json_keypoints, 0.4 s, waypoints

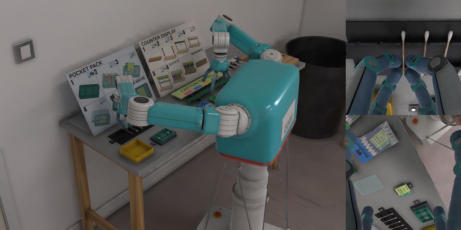R 242 -110 990, 0 0 -100, 0 100 0, 126, tips 0 -73 123, 72 0 123, 0 72 123, -72 0 123. L 548 198 847, 1 0 -100, 50 -87 1, 10, tips 0 12 123, 12 0 124, 0 -12 123, -12 0 123. Base. Camera -425 1617 2000, 39 -75 -54, -89 -46 0
{"right": {"points": [241.8, -110.0, 1110.0, 241.6, -183.0, 989.9, 241.5, -36.9, 990.0], "thumb": [0.0, -72.6, 123.2], "index": [72.4, 0.0, 123.3], "middle": [0.0, 72.4, 123.3], "ring": [-72.4, 0.0, 123.3]}, "left": {"points": [547.2, 198.8, 967.2, 555.4, 185.1, 847.3, 540.3, 211.5, 847.1], "thumb": [0.0, 12.1, 123.3], "index": [12.0, 0.0, 123.5], "middle": [0.0, -11.7, 123.4], "ring": [-11.7, 0.0, 123.2]}, "base": [0.0, 0.0, 0.000]}

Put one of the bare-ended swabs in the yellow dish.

{"right": {"points": [242.0, -110.0, 1109.9, 241.7, -183.0, 989.9, 241.6, -36.9, 989.9]}, "left": {"points": [548.2, 198.4, 943.0, 556.3, 184.8, 823.1, 541.4, 211.0, 822.9], "thumb": [0.0, 11.6, 122.4], "index": [11.6, 0.0, 123.3], "middle": [0.0, -11.5, 122.7], "ring": [-11.5, 0.0, 122.8]}, "base": [0.0, 0.0, -0.001]}
